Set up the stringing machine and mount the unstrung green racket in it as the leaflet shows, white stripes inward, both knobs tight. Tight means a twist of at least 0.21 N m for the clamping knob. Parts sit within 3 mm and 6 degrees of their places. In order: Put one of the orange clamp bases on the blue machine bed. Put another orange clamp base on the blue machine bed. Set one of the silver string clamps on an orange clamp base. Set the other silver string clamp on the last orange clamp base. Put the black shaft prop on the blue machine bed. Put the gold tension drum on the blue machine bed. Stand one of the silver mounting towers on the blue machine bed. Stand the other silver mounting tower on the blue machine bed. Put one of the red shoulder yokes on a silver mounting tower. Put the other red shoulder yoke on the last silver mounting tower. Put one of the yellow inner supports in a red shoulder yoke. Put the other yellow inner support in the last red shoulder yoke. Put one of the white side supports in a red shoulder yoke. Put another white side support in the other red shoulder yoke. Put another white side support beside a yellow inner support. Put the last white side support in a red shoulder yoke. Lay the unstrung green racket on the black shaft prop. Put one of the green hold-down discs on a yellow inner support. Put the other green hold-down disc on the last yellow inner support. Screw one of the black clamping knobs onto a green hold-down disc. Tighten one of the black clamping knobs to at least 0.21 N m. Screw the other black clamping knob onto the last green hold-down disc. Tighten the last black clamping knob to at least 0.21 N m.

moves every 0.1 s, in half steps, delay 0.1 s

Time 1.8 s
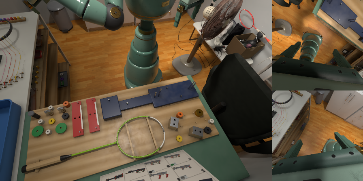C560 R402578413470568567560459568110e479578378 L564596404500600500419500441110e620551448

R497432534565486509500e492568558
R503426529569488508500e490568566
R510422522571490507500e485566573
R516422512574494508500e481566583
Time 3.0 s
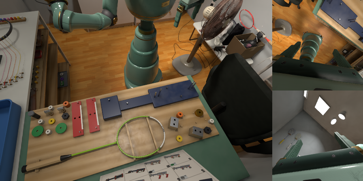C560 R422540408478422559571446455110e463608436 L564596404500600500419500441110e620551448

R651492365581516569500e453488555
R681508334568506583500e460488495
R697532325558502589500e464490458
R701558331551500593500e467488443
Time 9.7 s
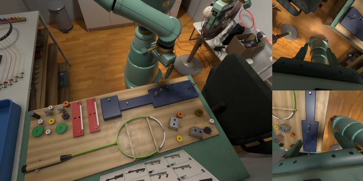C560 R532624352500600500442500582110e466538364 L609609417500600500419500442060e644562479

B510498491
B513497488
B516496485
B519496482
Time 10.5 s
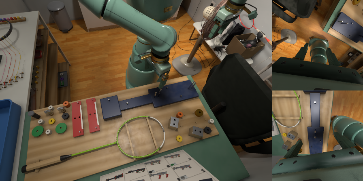C560 R524624338500600500450500587110e460538356 L607609394500600500414500450060e648562453

B528493473
B528492473
L498498501 B529492472
R498500501 B530493472
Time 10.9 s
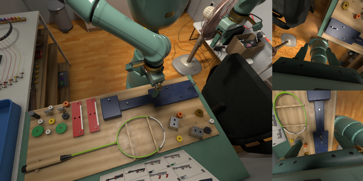C560 R517624327500600500457500590110e455538350 L604609377500600500410500457060e649562432

B529493473
B528493474
B526494476
B524494477
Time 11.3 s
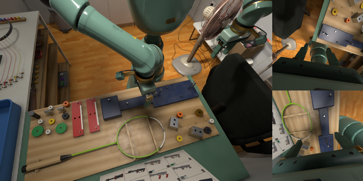C560 R510624317500600500464500593110e449538344 L600609359500600500407500464060e649562411

B522495479
B520495481
B517496484
B514497487
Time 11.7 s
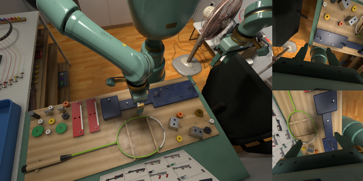C560 R504624310500600500469500595110e445538341 L597609347500600500405500469060e648562396

B511498490
B508498493
B504499496
hold
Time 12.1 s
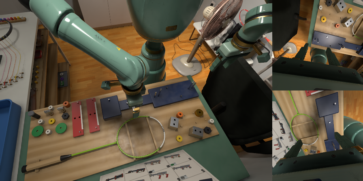C560 R501624307500600500472500596110e443538339 L595609342500600500404500471060e648562390

hold
hold
hold
hold
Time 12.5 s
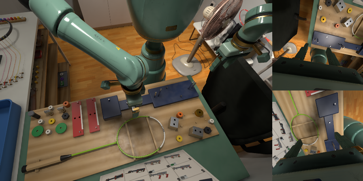C560 R501624307500600500472500596110e443538339 L595609343500600500404500471060e648562390

hold
hold
Re497504499 L501498502e502502496
R500498500 Le504504495
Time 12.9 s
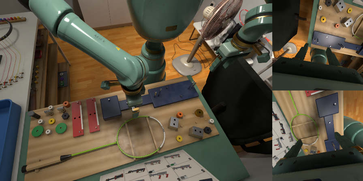C560 R501624307500600500472500596110e443539339 L595609343500600500404500471060e648562390

Re494510501 L500498500e505506493
Re494510501 L500496500e505504493
R499498503e493514500 Le506506490
R501496502e493514500 Le507508489
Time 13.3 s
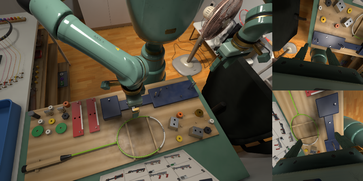C560 R501624307500600500472500596110e441541339 L595608343500600500404500471060e649564389

Re493516500 Le507508489
Re493518500 Le506508487
Re491520501 Le508508486
Re490524499 Le507510484
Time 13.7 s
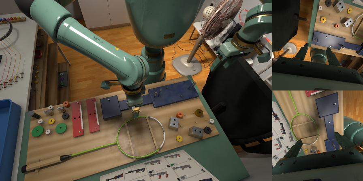C560 R501623307500600500472500596110e440545339 L595609343500600499404500471060e651566386

Re490524499 L501498502e507510484
R503498501e492524498 Le507510484
Re492526498 Le507508484
Re492526498 Le507506484
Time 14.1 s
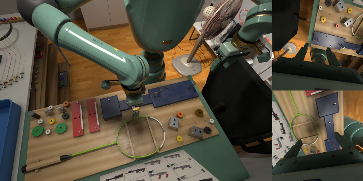C560 R501623307500600500472500596110e438550339 L595608343500600499404500471060e653568383

R501498502502500499500e492528498 Le507508484
Re492528498 Le505508485
Re493528500 Le505508485
Re494528497 L501500502e505508485
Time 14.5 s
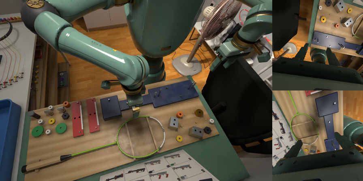C560 R501623307500600500472500596110e436556339 L595608343500600499404499471060e654569380

Re494530497 Le504508486
Re495528496 Le504506486
R501500502e495526496 L500498500502500499500e502506487
Re498526497 L501500502e502508487
